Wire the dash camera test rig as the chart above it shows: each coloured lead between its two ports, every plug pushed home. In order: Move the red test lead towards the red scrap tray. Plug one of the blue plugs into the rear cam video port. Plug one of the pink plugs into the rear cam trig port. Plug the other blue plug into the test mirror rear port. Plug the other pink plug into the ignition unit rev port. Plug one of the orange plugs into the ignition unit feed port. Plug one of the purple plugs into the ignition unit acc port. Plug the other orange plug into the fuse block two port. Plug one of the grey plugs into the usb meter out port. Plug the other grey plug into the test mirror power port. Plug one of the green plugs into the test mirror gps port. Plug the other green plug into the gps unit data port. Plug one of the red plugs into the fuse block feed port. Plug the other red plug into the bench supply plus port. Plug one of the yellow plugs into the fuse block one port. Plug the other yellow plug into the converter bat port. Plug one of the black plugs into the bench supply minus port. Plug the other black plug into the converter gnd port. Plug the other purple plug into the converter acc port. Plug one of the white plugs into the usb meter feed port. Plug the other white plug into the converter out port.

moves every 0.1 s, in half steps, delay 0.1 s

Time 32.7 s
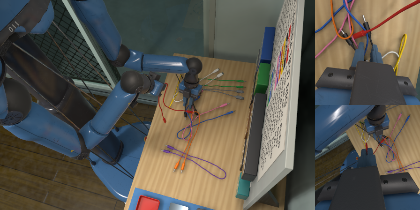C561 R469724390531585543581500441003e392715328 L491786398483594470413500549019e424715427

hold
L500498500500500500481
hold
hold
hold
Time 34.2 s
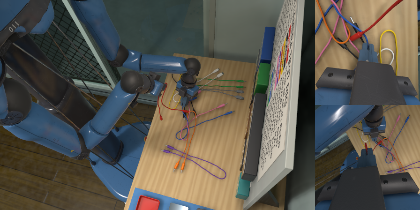C561 R469724390531585543581500441003e392715328 L485786400477594474426501567003e421715428

L492500502501508502500
hold
L500500500500500500500
L500500500
hold
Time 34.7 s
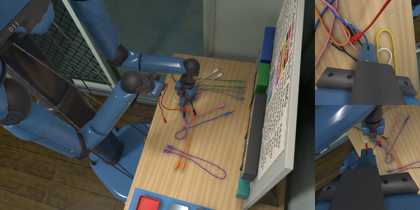C561 R469724390531585543581500441003e392715328 L484786400476594475428500569003e421715428

R506498495
R524492485498500501500
R546484472
R566474462502500499500
R575464454508500494500
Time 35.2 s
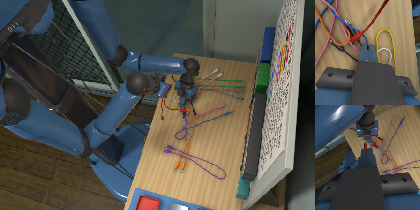C561 R478721384531585543581500441003e399714331 L484786400476594475428500569003e421715428

R575452453516500487500
R562438459521500485500
R540422468521500485500
R520418478518500486500
R503428489511500490500
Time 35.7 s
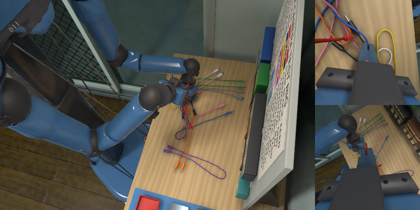C561 R492703374541572556581500441003e408712329 L484786400476594475428500569003e421715428

R495444498
R494462501
R496476500
hold
hold
